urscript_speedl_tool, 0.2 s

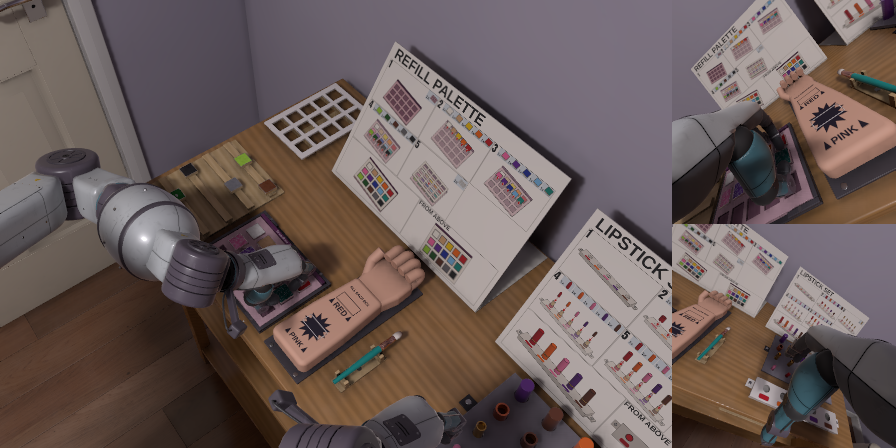R 79 902 286, 0 100 0, 83 0 55, 119, tips 21 -14 152, 30 130 154, 6 130 155. L -94 1067 629, 5 99 15, -78 13 -61, 11, tips 24 -35 133, 27 -78 135, 9 -55 81. Camera 1083, 0 81 59, 100 0 0

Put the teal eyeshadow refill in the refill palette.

speedl(in_tool([0.000, 0.000, 0.000, 0.00, 0.00, 0.00]), a=5) # right
rq_move(0) # right
set_thumb([0.000, 0.000, 0.000]) # right
set_index([0.000, 0.000, 0.000]) # right
set_middle([0.000, 0.000, 0.000]) # right
speedl(in_tool([0.013, 0.013, -0.002, 0.00, 0.00, 0.00]), a=5) # left
rq_move(255) # left
set_thumb([0.000, 0.000, 0.000]) # left
set_index([0.000, 0.000, 0.000]) # left
set_middle([0.000, 0.000, 0.000]) # left
